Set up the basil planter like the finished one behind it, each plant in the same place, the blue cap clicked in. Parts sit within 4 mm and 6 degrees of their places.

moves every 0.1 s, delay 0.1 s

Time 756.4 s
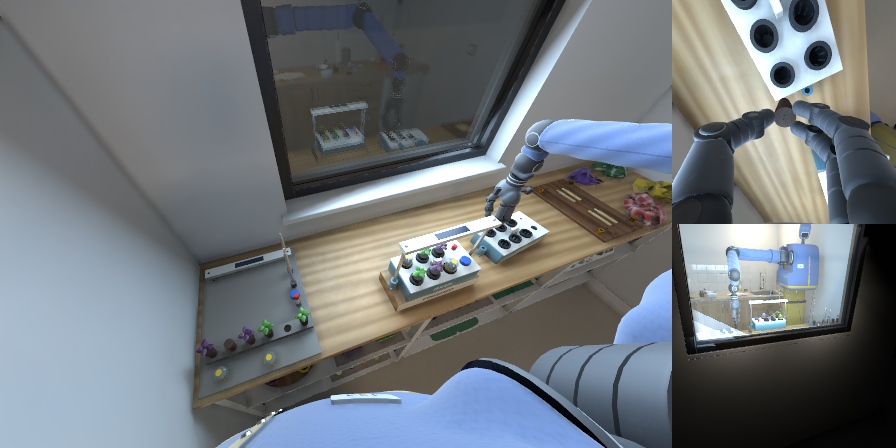C548 R665681416500600499493499400021t500477676i515520678m485520678e672552316

R522504501
R514502500
R506500500
hold
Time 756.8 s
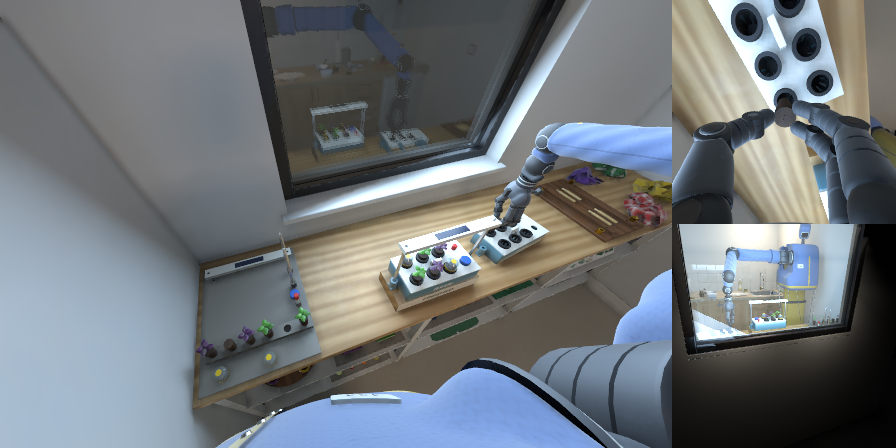C548 R673683417500600500493500400021t500477676i515520678m485520678e672553316

hold
hold
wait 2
R498497498
hold
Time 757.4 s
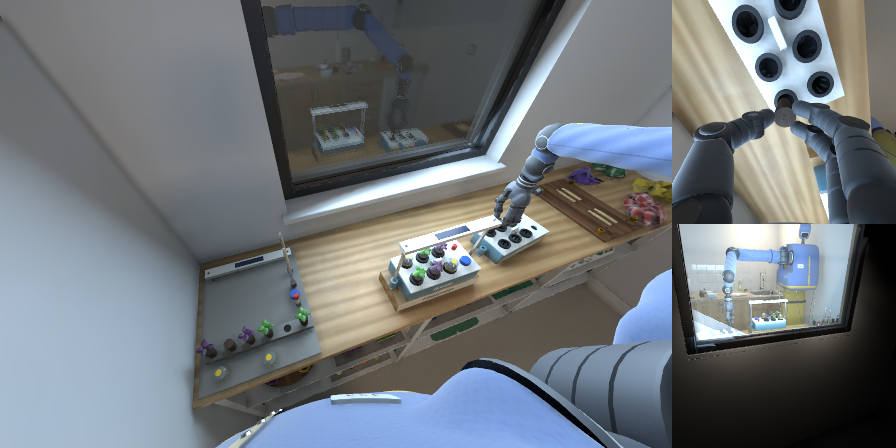C548 R673683417500600500493500400021t500477676i515520678m485520678e672553316

hold
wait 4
R499504498499500500500
R499511497498500501500
R499516497
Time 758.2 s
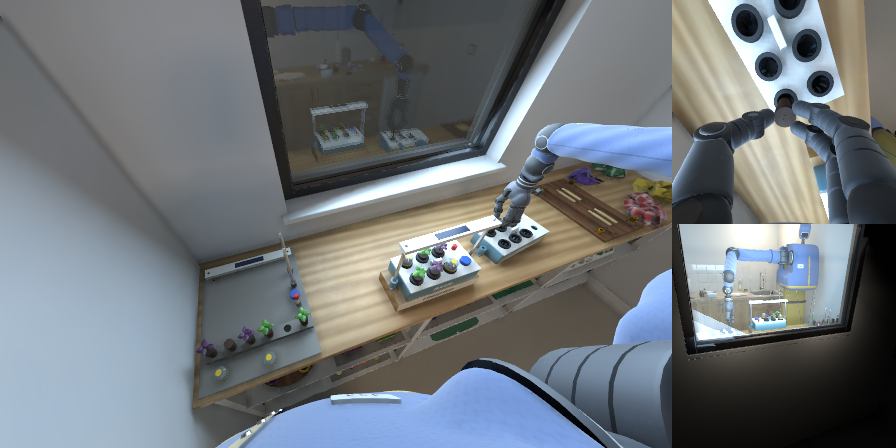C548 R672685417500600499493499400021t500477676i515520678m485520678e671553318

R498518498e495516509
R498517498e495519506
R499515497
R499512498
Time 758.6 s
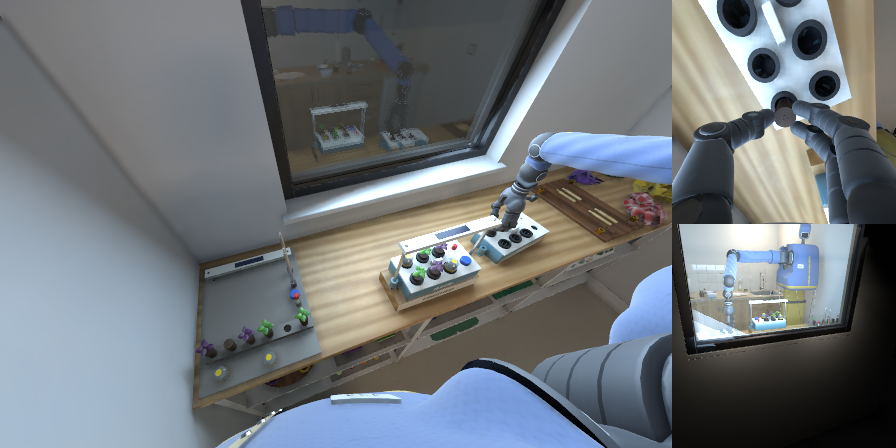C548 R672693416500600498493498400021t500477676i515520678m485520678e670559319

R499510499
R499507499
R499504499t500503500m500497499
R499501498t500501500i500499500m500499500
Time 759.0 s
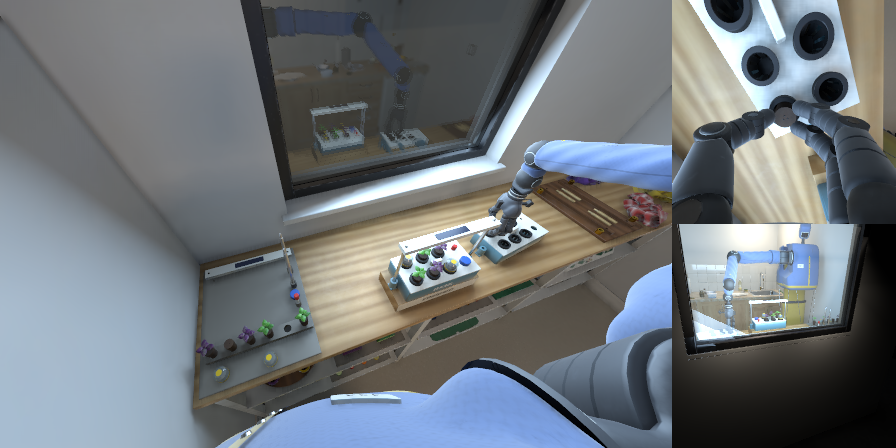C548 R672698416500600498493498400021t500477676i515520678m485520678e670561320

Rt500499500i500501500m500501500
Rt500498499i500503500m500503500
Rt500497499i500504500m500504500
Rt500496500i500504500m500504500
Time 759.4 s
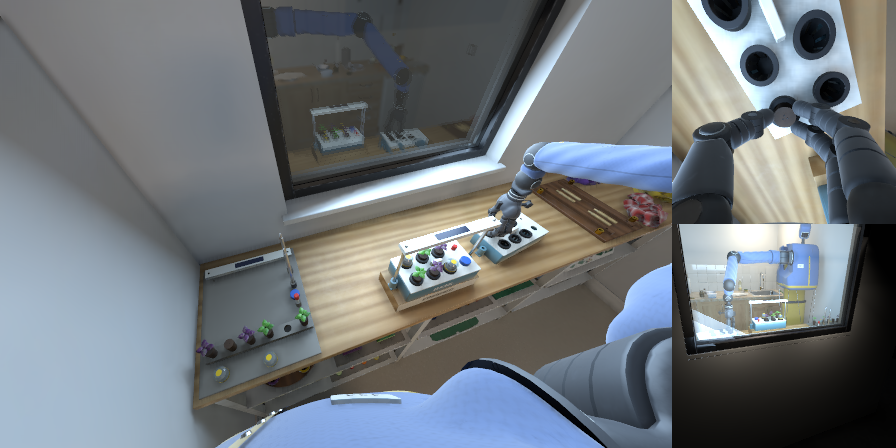C548 R672699416500600498493498400024t500475676i515522678m485521678e670561320

R499498499t500498500
Rm500502500
Rt500501500
Rm500501500
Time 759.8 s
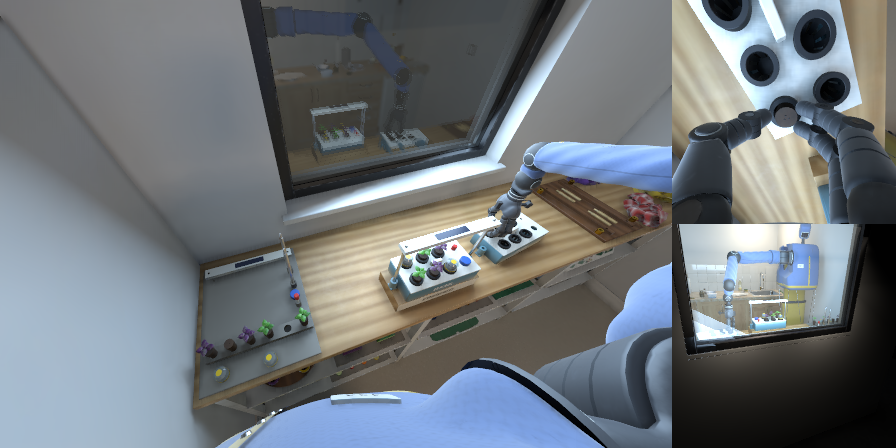C548 R672699416500600498493498400030t500472676i515525678m485525678e670561320

hold
hold
R497489499
R493479499t500498500i500504500m500504500
